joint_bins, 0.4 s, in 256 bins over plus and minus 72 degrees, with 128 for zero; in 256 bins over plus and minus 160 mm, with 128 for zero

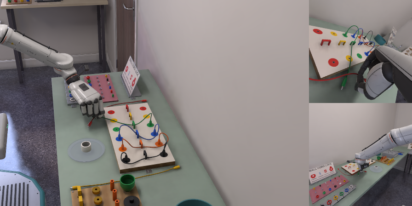R joints -3 6 120 -76 54 87, 606 -116 34, 10 -15 -98, 54 -83 18, 0, tips 25 55 155, 26 74 157, 10 63 90, -14 58 80, -31 59 73. Torso joints 333. Base. Camera 448 -1514 1002, 26 81 -53, 96 -28 4

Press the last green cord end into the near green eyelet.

120 125 126 144 151 123 0 128 128 128 128 128 128 128 129 127 128 130 127 128 128 128 128 128 128 128
